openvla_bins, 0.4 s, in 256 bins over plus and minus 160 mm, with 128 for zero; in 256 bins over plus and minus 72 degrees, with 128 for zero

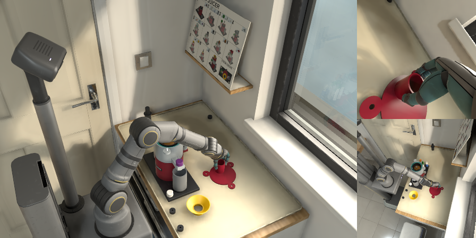R 187 202 1560, 0 78 62, 69 -45 56, 38, tips 13 13 105, 18 65 106, 3 63 106. Base. Camera 1177, 0 -78 -62

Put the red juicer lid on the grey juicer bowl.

122 96 99 128 122 124 66 130 150 119 127 117 124 129 126 125 128 128 128
